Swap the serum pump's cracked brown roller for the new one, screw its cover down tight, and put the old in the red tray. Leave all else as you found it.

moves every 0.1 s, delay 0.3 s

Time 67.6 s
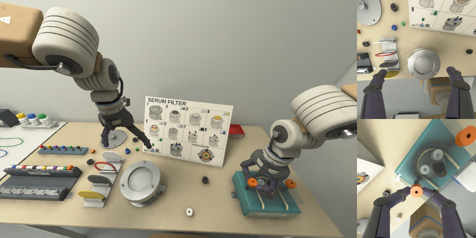C539 R564606294500600500566500425020t500481645i500518646e609510278 L456580313500600500600500496126t500575646i500426647e410497285

R499498498500444500500
R499498498500444500500
R499498498500444500500e500497499
R499498498500444500500
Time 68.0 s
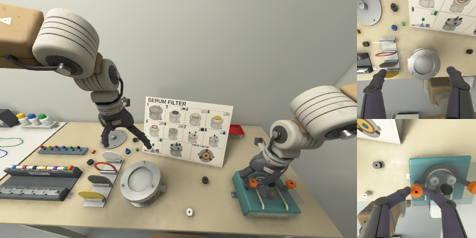C539 R564606294500600500600500499020t500481645i500518646e608510277 L456580313500600500600500496126t500575646i500426647e410497285

R499498498500443500500
R499498498500455500500t500514495i500479492
R499498498500479500500t500499500i500499500
R500498499500507500500t500498500i500502500
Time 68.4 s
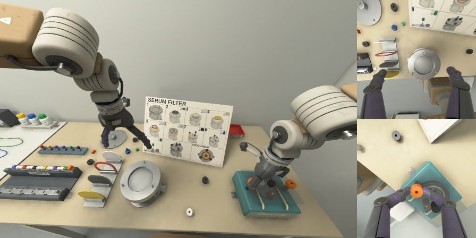C539 R564606294500600500568500574020t500481645i500518646e608508277 L456580313500600500600500496126t500575646i500426647e410497285

R500498499500535500500t500496500i500503500e500499500
R500499499500551500500t500497500
R499499499500555500500
R499499499500557500500i500502500e500503502
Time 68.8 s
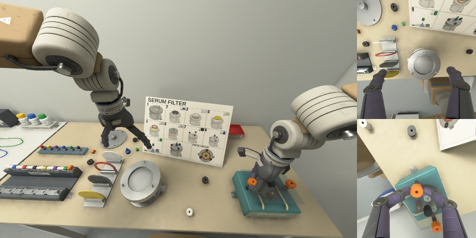C539 R564606294500600500556500583026t500479645i500521647e608509277 L456580313500600500600500496126t500575646i500426647e410497285

R500499499500557500500t500499500
R500499499500555500500
R500499499500556500500i500501500e500502501
R500498498500556500500t500499501i500501500
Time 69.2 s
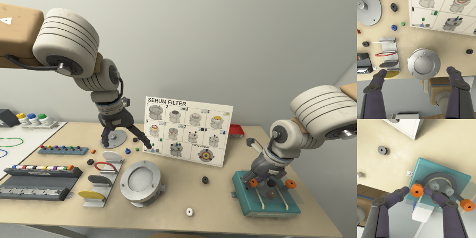C539 R564606294500600500599500516030t500476645i500523647e608509278 L456580313500600500600500496126t500575646i500426647e410497285

R499498498501555500500
R499499499500556500500e499501501
R500499499500556500500
R500498499500555500500
